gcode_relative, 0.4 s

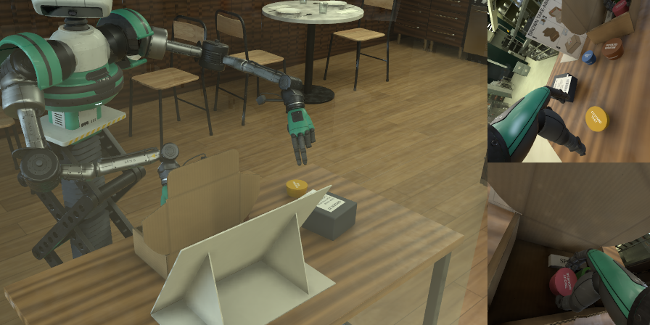R 513 -165 43, 1 0 -100, 70 -71 1, 58, tips 15 10 125, 23 83 125, 6 83 125, -10 41 62, -22 40 57. L 654 273 140, 17 11 -98, -53 85 1, 94, tips 15 8 124, 24 -102 125, 7 -101 125, -10 -40 66, -21 -39 59. Base. Camera 1285 -1187 888, -44 78 -44, 87 50 0

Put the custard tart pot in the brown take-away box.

T1 G91 G1 X0.0 Y0.0 Z0.0 A0.0 B0.0 C0.0 S58.2
T1 M100 (ring) 0.1 -0.3 2.8
T1 M100 (little) -0.4 0.0 1.3
T2 G91 G1 X0.2 Y-1.2 Z-14.5
